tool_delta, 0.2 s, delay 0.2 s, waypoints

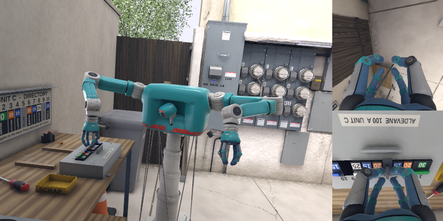R -376 409 1112, -4 100 -4, -74 -6 -67, 20, tips 0 -16 123, 17 0 123, 0 17 123, -17 0 123. L 292 336 844, -5 90 -43, -65 30 70, 27, tips 0 21 123, 21 0 123, 0 -20 123, -21 0 123. Base. Camera 521, 1 17 99, 100 -9 0

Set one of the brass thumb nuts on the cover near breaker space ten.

R484502485500500500519t500490500i509500500m500509500r491500500 L500500500499500500501t500501499i500500500m500500500r500500500 B500500500
